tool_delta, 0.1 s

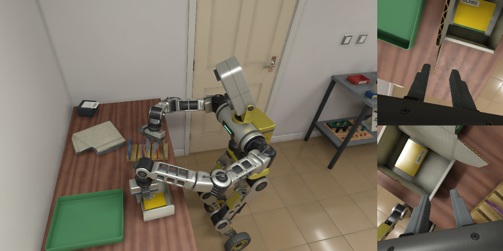R -166 916 894, -15 95 -27, -87 1 50, 32. L -163 912 596, -11 99 1, 94 10 31, 32. Base. Camera 1159, 2 64 77, 100 -3 0

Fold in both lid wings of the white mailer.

R490513480499494482500 L500494502502496502500
